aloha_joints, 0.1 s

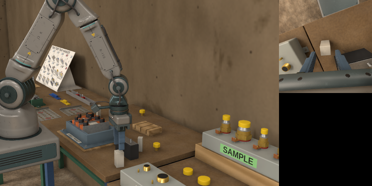R joints 41 25 5 131 -5 25 -18, 362 -220 89, 0 0 -100, 23 97 0, 49. Torso joints 575. Base. Camera -293 -1347 629, 53 81 -26, 84 -55 1
[0.712, 0.432, 0.094, 2.282, -0.094, 0.429, -0.315, 0.44, 0.575, 0.000, 0.000, 0.000]

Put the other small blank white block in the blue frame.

[0.707, 0.447, 0.089, 2.283, -0.098, 0.412, -0.310, 0.44, 0.575, 0.000, 0.000, 0.000]
